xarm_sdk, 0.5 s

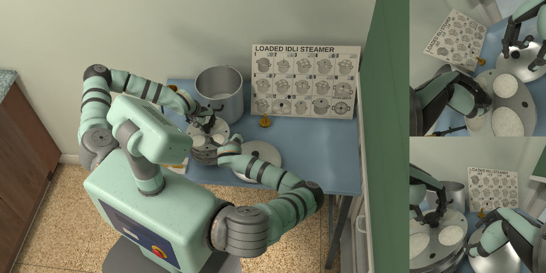R 431 87 160, 15 60 -79, 97 -22 2, 29, tips 13 11 104, 13 68 106, 5 37 62. L 454 194 167, -12 2 -99, -96 26 12, 26, tips 12 -20 104, 18 -59 105, 3 -58 105. Base. Camera -326 -490 1412, 46 42 -78, 55 -83 -12
right.set_servo_cartesian([431.4, 87.2, 160.4, 178.7, -38.0, 77.9])
right.set_gripper_position(303)
right.move_thumb(12.7, 10.8, 104.2)
right.move_index(13.1, 67.5, 105.7)
right.move_middle(5.3, 36.7, 62.3)
left.set_servo_cartesian([453.9, 194.3, 167.3, 172.8, -0.5, -105.3])
left.set_gripper_position(271)
left.move_thumb(11.6, -20.0, 104.0)
left.move_index(18.4, -58.5, 105.1)
left.move_middle(2.6, -58.2, 104.9)
base.move(0.0, 0.0, 0.0)

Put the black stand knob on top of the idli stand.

right.set_servo_cartesian([431.8, 86.4, 160.2, 178.7, -38.0, 77.8])
right.move_thumb(12.9, 10.8, 104.1)
right.move_middle(5.3, 36.8, 62.8)
left.set_servo_cartesian([453.2, 195.9, 165.5, 172.5, -0.9, -156.7])
left.set_gripper_position(117)
left.move_thumb(14.5, -43.2, 96.2)
left.move_index(16.8, -43.1, 100.3)
left.move_middle(3.2, -50.6, 102.6)
